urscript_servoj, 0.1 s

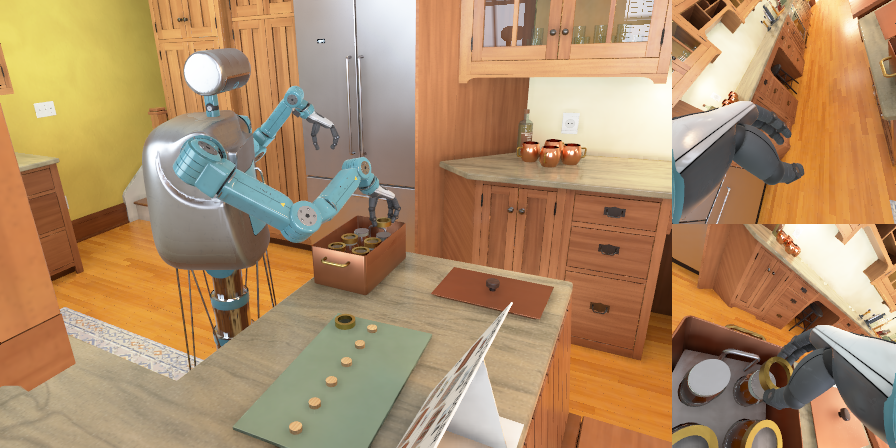R joints 53 -1 -53 81 25 -77 25, 518 69 154, 0 1 -100, 86 52 0, 48, tips 15 15 125, 24 78 126, 7 79 125. L joints -8 61 50 128 69 -102 20, 326 474 323, 0 0 -100, -99 -15 0, 44, tips 15 -18 124, 24 -76 125, 6 -76 126. Torso joints 456. Base. Camera 408 -1462 735, -3 93 -36, 100 1 -5
servoj([0.9173, -0.0122, -0.9179, 1.4056, 0.4359, -1.3509, 0.4377]) # right
rq_move(127) # right
set_thumb([0.015, 0.015, 0.125]) # right
set_index([0.024, 0.078, 0.126]) # right
set_middle([0.007, 0.079, 0.125]) # right
servoj([-0.1427, 1.0612, 0.8728, 2.2331, 1.2027, -1.7857, 0.3493]) # left
rq_move(139) # left
set_thumb([0.015, -0.018, 0.124]) # left
set_index([0.024, -0.076, 0.125]) # left
set_middle([0.006, -0.076, 0.126]) # left
set_torso([0.456])
set_base([0.000, 0.000, 0.0000])

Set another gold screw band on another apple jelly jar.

servoj([0.9281, -0.0297, -0.9179, 1.3516, 0.4554, -1.3552, 0.4211]) # right
rq_move(165) # right
set_thumb([0.016, 0.027, 0.122]) # right
set_index([0.024, 0.071, 0.125]) # right
set_middle([0.007, 0.072, 0.124]) # right
servoj([-0.1426, 1.0612, 0.8721, 2.2319, 1.2024, -1.7850, 0.3487]) # left
set_thumb([0.015, -0.017, 0.124]) # left
set_base([0.000, 0.000, 0.0001])
